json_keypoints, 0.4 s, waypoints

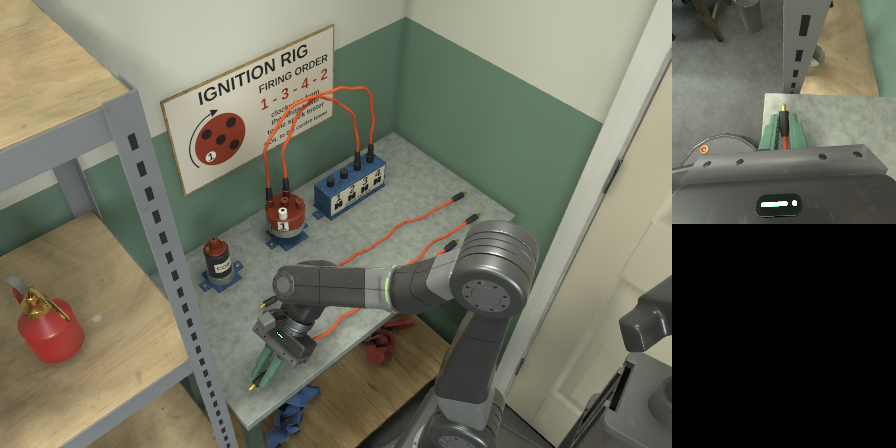R 418 157 54, 15 62 -77, 99 -15 7, 14. Camera 3 534 1099, 37 -56 -74, -83 -56 1
{"arm": {"points": [400.9, 81.9, 146.5, 401.7, 159.0, 53.1, 434.9, 154.0, 55.3]}}

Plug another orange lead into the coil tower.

{"arm": {"points": [411.6, 91.2, 247.2, 420.6, 134.2, 135.1, 439.9, 136.9, 139.5]}}
